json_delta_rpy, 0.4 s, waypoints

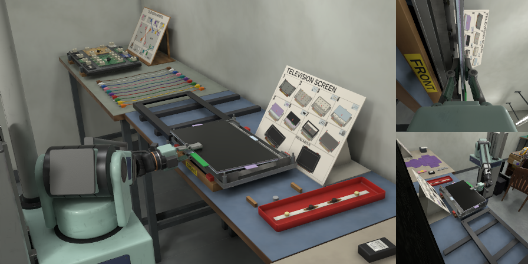R 509 428 880, 100 0 2, -2 0 100, 9. Base. Camera -118 -1017 1632, 37 84 -40, 90 -43 -6

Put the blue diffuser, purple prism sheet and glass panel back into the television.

{"arm": {"position": {"x": 0.0, "y": 0.2, "z": -6.2}, "rotation": {"roll": 0.3, "pitch": 3.4, "yaw": 0.0}, "grip": 0.07}, "base": {"forward": 0.0, "left": 0.6, "turn_left": 0.0}}
